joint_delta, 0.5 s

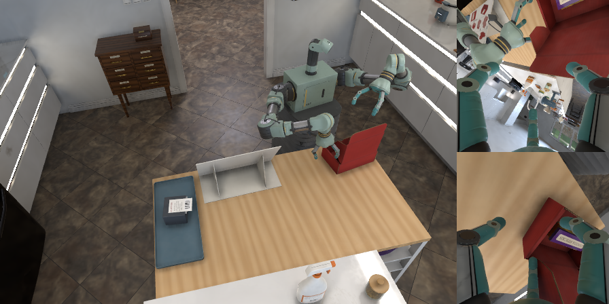R joints 99 40 -78 100 -114 117 114, 489 -161 109, 0 21 -98, 0 98 21, 100, tips 0 -58 147, 50 29 147, -50 29 146. L joints 108 23 -52 83 -113 107 134, 522 3 372, 30 -66 -69, 1 72 -69, 120, tips 0 68 146, 59 -34 147, -59 -34 146. Torso joints 246. Base. Camera 1441 -966 1370, -67 19 -72, 35 93 -8

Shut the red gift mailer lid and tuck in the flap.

R465505500518487471519501t500500500i500500500m500501500 L491450480320472440462499t500500500i501500500m499500500 B500500500
